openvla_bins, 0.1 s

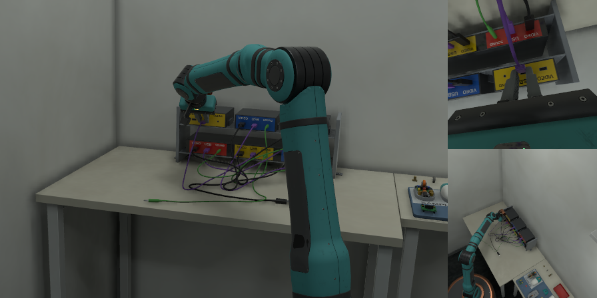R -68 -101 1946, 14 44 89, -98 -8 20, 15. Camera 565, 4 -97 -25

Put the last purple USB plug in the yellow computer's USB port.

128 128 129 128 128 128 0
